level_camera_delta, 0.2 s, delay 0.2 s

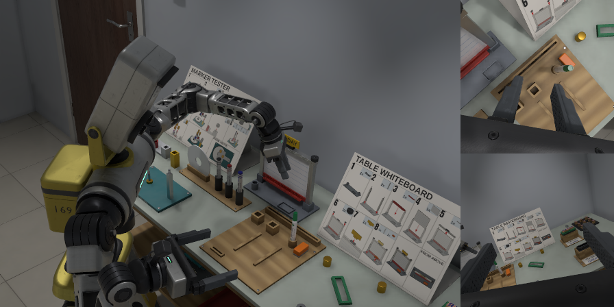R -8 830 890, 88 7 47, 46 9 -88, 110. L 195 1069 1527, 39 92 -7, -20 1 -98, 36. Base. Camera 1310, 1 55 83, 100 -2 0

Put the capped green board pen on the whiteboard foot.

R500500500 L495563436498469488500 B500500500
